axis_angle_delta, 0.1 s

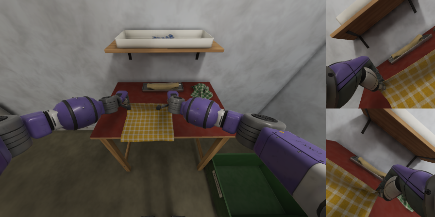R 626 -46 102, 38 -1 -92, 92 -1 38, 0, tips 10 42 123, 19 49 125, 4 50 125, -12 47 122. L 628 230 102, 39 0 -92, -92 1 -39, 0, tips 14 -36 126, 19 -48 125, 5 -49 125, -13 -47 122. Base. Head 0 46. Camera 102 0 582, 70 0 -72, 0 -100 0

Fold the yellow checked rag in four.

right position: -2.5 0.0 1.3; rotation: 0.06 -1.00 0.01 1.1; thumb: 0.7 1.8 -0.7; index: 0.1 -1.4 -0.6; middle: 0.1 -0.5 -0.3; ring: 0.0 0.0 0.0
left position: -2.5 0.0 1.2; rotation: -0.26 -0.96 -0.03 1.0; thumb: 0.4 -3.0 -1.2; index: 0.1 1.2 -0.5; middle: 0.0 0.5 -0.3
base: 0.0 0.0 0.0
